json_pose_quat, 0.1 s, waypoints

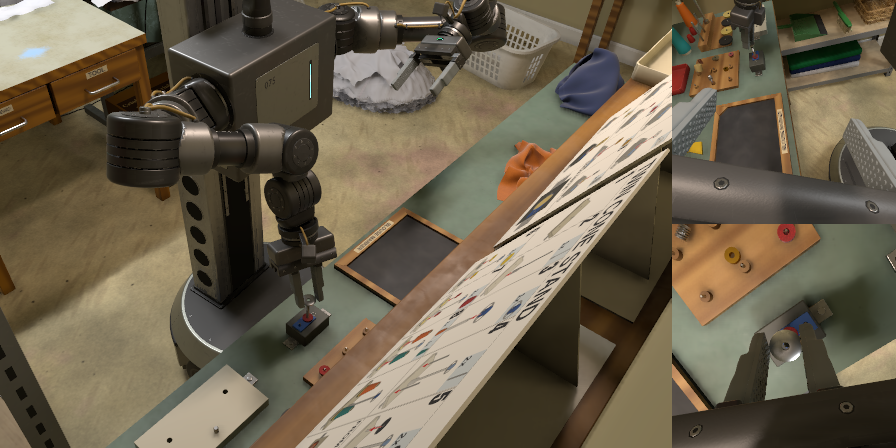R 461 -350 98, 29 -14 -95, -45 -89 0, 27. L 397 89 308, -9 -87 -48, -89 29 -36, 110. Base. Camera 913 -952 980, -41 61 -68, 81 58 4
{"right": {"position": [0.461, -0.350, 0.098], "rotation": [0.037, 0.959, -0.230, 0.160], "gripper": 0.027}, "left": {"position": [0.397, 0.089, 0.308], "rotation": [0.298, 0.428, -0.746, 0.414], "gripper": 0.110}, "base": [0.000, 0.000, 0.000]}

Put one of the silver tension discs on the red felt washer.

{"right": {"position": [0.461, -0.350, 0.092], "rotation": [0.037, 0.961, -0.223, 0.158], "gripper": 0.021}, "left": {"position": [0.397, 0.089, 0.309]}, "base": [0.000, 0.000, -0.001]}
